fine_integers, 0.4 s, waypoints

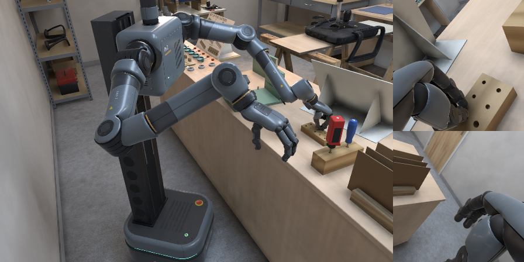R 559 -422 338, 12 -3 -99, 96 -26 13, 67, tips 17 5 124, 27 88 125, 6 88 124, -16 89 121. L 738 189 48, 0 -1 -100, -95 -31 0, 0, tips 17 -39 123, 24 -53 124, 6 -52 124, -13 -40 64. Base. Camera 583 -1092 814, -28 80 -54, 95 29 -6
55863,-42219,33753,24202,18412,1187,6658,1657,502,12362,2731,8788,12453,560,8832,12437,-1632,8853,12114,73774,18909,4751,25440,-18381,77,0,1707,-3882,12317,2398,-5263,12443,560,-5160,12445,-1317,-4034,6421,0,0,0

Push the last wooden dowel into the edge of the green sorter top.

55854,-42230,33744,24201,18412,1190,6658,1657,502,12362,2731,8788,12453,560,8833,12437,-1632,8853,12114,73765,18895,4767,25440,-18382,80,56,1793,-4510,12151,2400,-4911,12324,560,-4852,12335,-1320,-4036,5953,-1,0,1
